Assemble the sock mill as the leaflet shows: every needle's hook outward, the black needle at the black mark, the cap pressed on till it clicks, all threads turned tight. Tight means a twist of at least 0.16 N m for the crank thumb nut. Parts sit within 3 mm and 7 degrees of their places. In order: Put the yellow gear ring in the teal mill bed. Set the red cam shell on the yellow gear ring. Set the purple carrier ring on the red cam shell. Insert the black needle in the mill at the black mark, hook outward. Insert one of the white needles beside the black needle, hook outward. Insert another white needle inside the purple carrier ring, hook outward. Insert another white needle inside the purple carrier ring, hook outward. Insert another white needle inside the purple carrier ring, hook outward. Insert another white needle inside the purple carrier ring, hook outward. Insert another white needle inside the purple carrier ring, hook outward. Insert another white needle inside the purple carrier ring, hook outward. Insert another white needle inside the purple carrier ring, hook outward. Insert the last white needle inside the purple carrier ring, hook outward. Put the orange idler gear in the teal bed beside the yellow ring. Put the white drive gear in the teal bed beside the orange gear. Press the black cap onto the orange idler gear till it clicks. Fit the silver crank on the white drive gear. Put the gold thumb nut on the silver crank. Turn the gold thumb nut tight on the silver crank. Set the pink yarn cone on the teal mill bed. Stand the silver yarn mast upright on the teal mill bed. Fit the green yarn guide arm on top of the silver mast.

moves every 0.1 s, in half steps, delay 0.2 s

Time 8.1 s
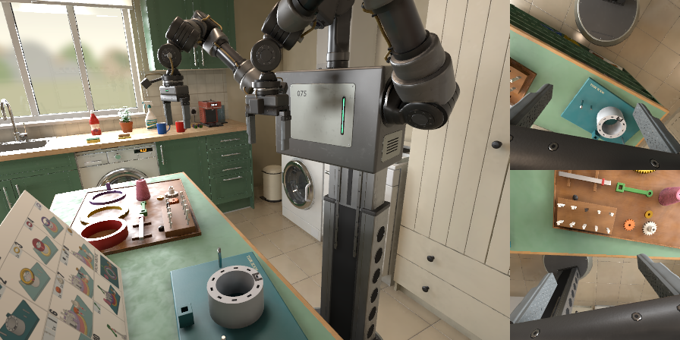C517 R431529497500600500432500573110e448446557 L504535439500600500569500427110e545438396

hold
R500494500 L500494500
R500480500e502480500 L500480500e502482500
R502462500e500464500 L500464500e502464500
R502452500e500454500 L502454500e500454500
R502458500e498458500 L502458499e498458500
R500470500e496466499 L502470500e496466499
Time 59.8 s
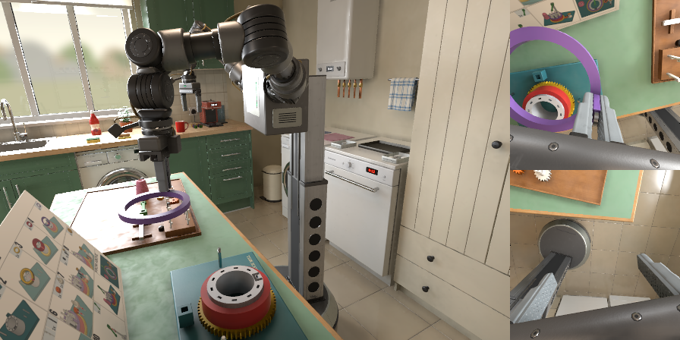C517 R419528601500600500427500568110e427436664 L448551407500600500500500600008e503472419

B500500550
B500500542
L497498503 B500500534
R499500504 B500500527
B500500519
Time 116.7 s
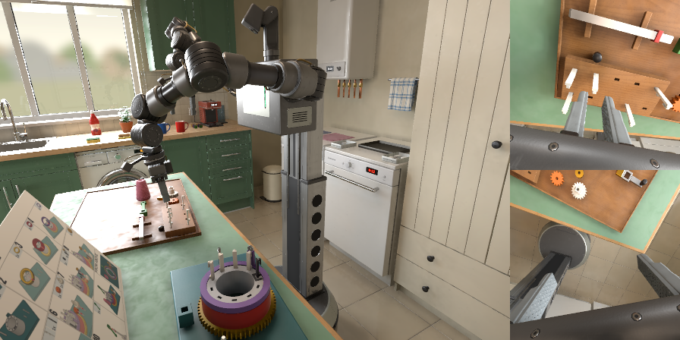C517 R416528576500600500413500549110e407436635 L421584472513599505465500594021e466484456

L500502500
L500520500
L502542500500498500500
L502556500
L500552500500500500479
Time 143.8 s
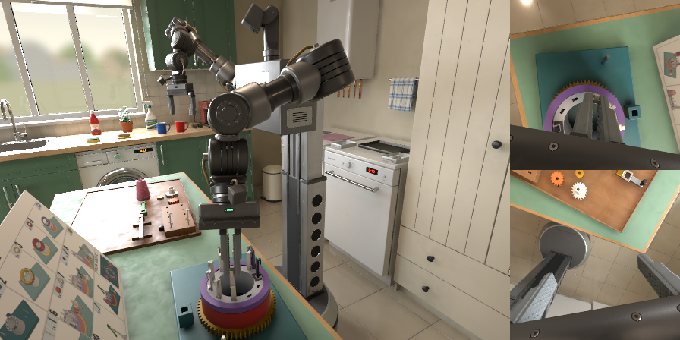C517 R416528576500600500413500549110e407436635 L484578366501591459400500497008e534490415

L500512500
L500512500e499518498
L500512500
L500512500
L500512500
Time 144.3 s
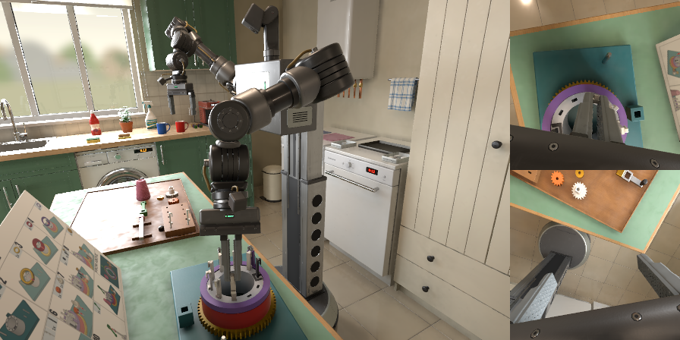C517 R416528576500600500413500549110e407436635 L484581366501591459400500497008e534492415

L500512500
L500512500
L500512500
hold
hold
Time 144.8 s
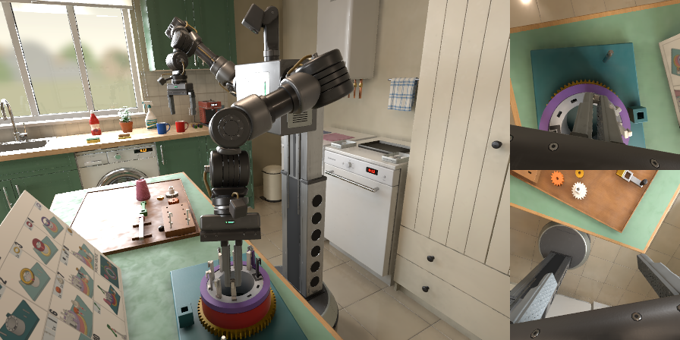C517 R416528576500600500413500549110e407436635 L484584366501591459400500497008e534494415

L500502500500500500510
L500502500500500500507
hold
hold
L500498500
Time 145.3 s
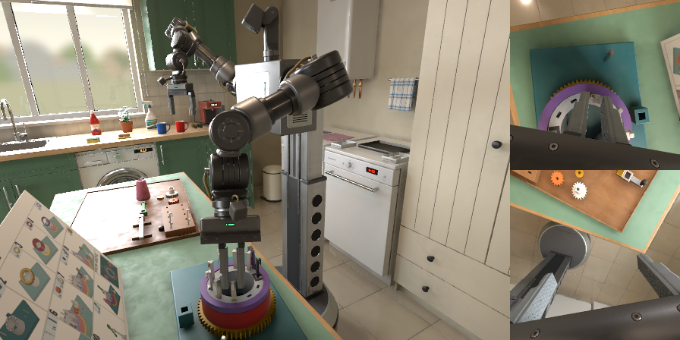C517 R416528576500600500413500549110e407436635 L484585366501591459400500497015e534495415

L500478502
L499454504502498500500
L483446527504486507500
L461458563507468516506
L443478591509454523500
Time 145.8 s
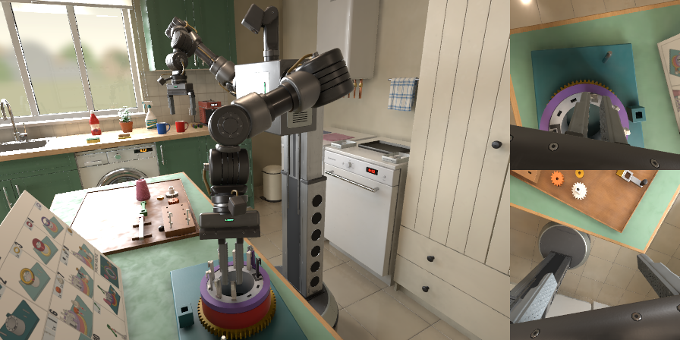C517 R416528576500600500413500549110e407436635 L484581366501591459400500496015e535493415

L434496604511446525500
L432508607512442526500e451494507
L431514609515442524500e440488511
L434512608515442522500e440490512
L435512608515442522500e441488515
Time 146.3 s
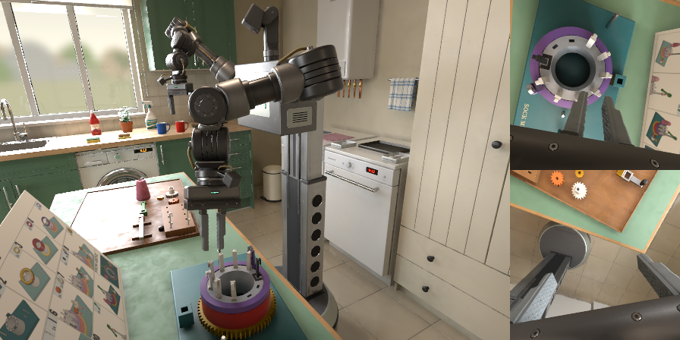C517 R416528576500600500413500549110e407436635 L471576387498594466410483459021e528491416

L435512610516442520500e439498516
L433512610516442520500e436498520
L433512610518442519500e430496525
L434510606518442519500e434500526
L434510606517442516500e434510528
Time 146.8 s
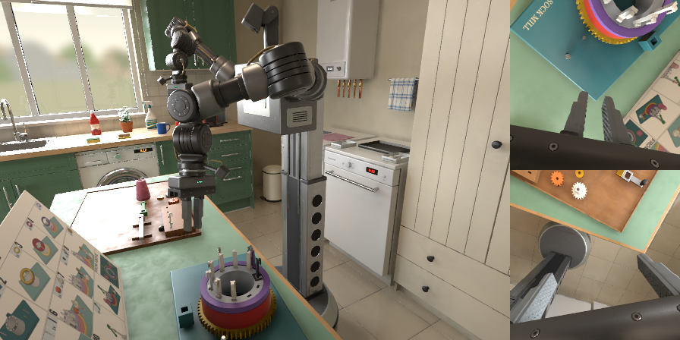C517 R416528576500600500413500549110e407436635 L454579414495597476445477420021e513489420

L434512606517440514500e433522530
L434512608519440515500e435522532
L434512608520440513500
L440510599518446510500
L446508588517452508500
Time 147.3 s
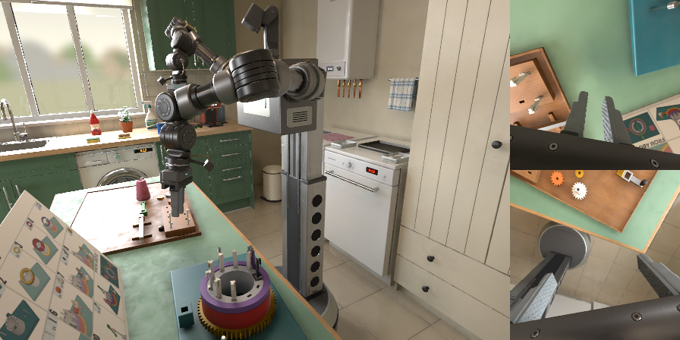C517 R416528576500600500413500549110e407436635 L438582441490599487495486401021e496492427

L459506568513462507500
L470506548509472504500
L483502527505484503500
L493500511
hold
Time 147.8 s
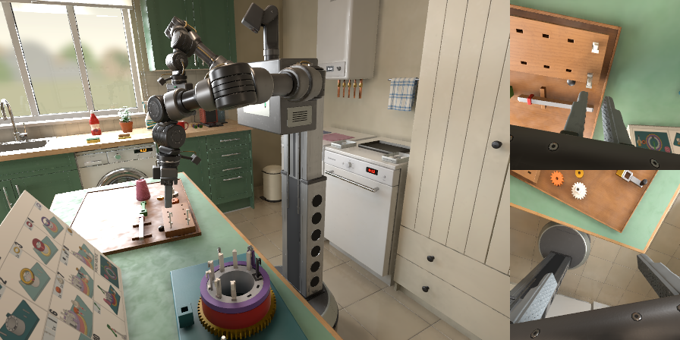C517 R416528576500600500413500549110e407436635 L426584461487599494532499405021e484497435

L500500500
hold
L500506500
L500528500
L500548500e497524503
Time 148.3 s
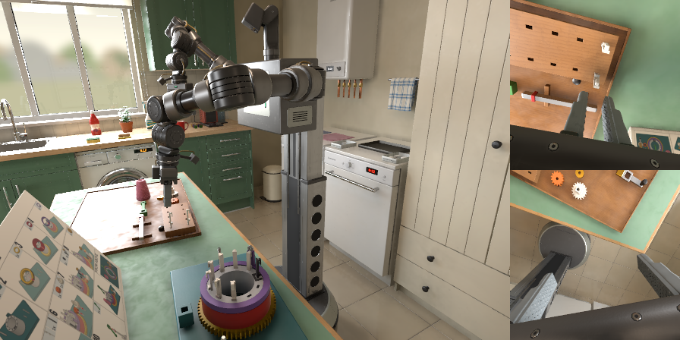C517 R416528576500600500413500549110e407436635 L425584462487599495535500406021e483498436

L500556498
L500548498500500500479
L500528500
hold
hold
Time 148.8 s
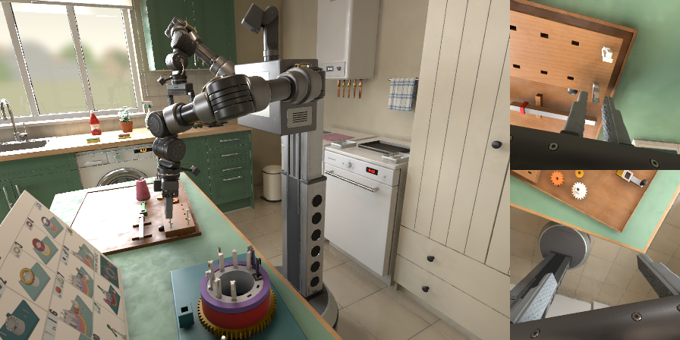C517 R416528576500600500413500549110e407436635 L424595462487599495535500406021e482503437

hold
hold
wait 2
L500472500
L502444499
L510418486500506500500
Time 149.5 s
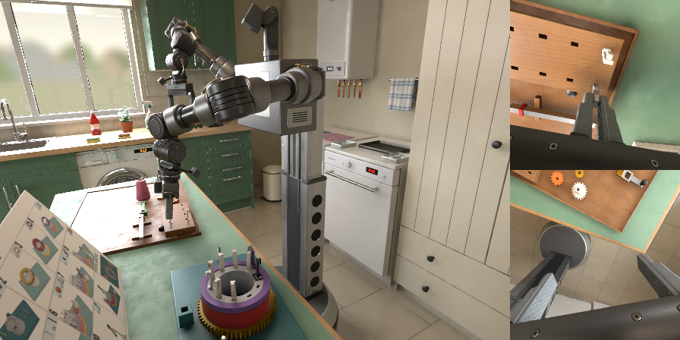C517 R416528576500600500413500549110e407436635 L425595462487599495535500406008e482504437

L521410470500512498500e532426477
L540416446501522496500e553416467
L557428423499530496500e571430459
L566442411499534496500e584442458
L568446405499536498500e587444463
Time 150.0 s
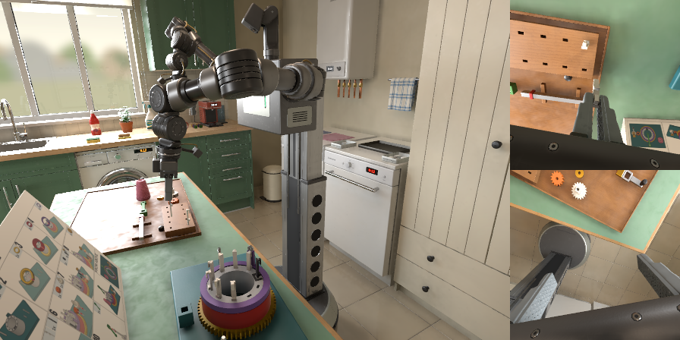C517 R416528576500600500413500549110e407436635 L430576454487599497525500403008e488490432

L567452407500536498500e585454469
L567454407500536498500e585464473
L568462405499536496500
L570468402499538496500
L570478402499540498500
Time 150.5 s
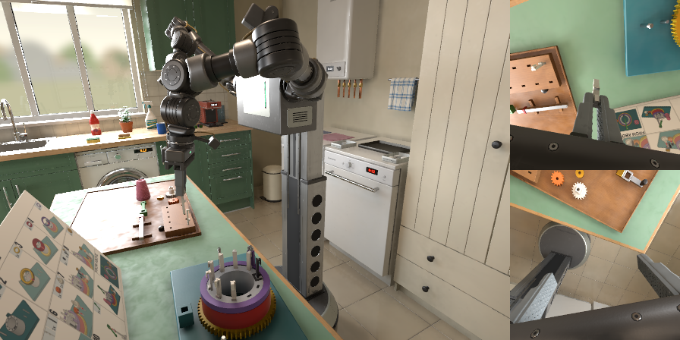C517 R416528576500600500413500549110e407436635 L447563431489599500494500400008e510478423

L570486402500540498500
L573496400500540498500e554498490
L573502400500540500500e545500492
L573512400498540500500e537510492
L570522402498538500500
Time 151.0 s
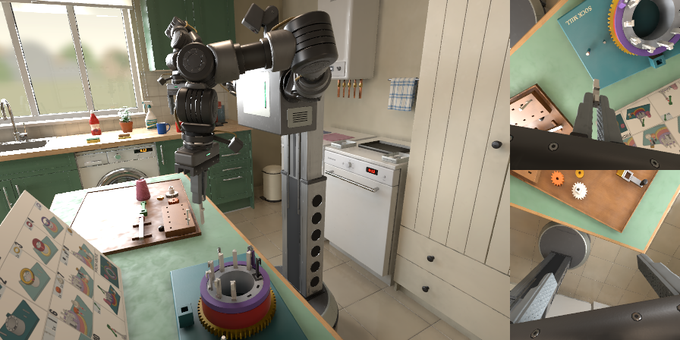C517 R416528576500600500413500549110e407436635 L464559406491600504461500408008e527476419

L570530402498538500500
L570532402500538500500
L568536405500538500500
L561542414500534500500
L544546436498526500500e466544498
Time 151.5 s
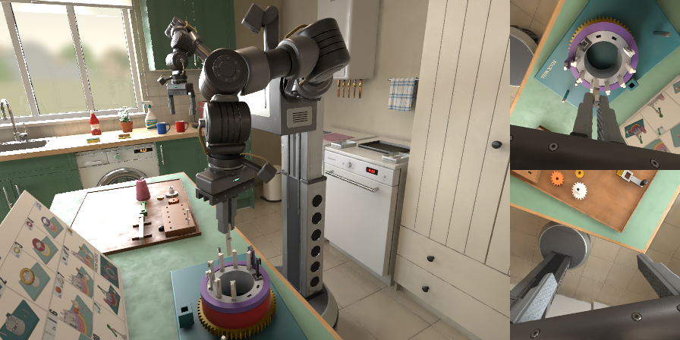C517 R416528576500600500413500549110e407436635 L482565381492599508433501426008e532480417

L528548459498518500500
L512532482
hold
L500500500
hold
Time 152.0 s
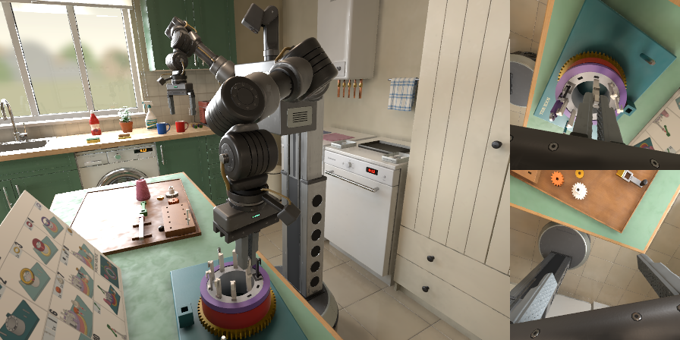C517 R416528576500600500413500549110e407436635 L490575369494599509421501438008e525489417

hold
hold
hold
L500504500
L500510500502502500500
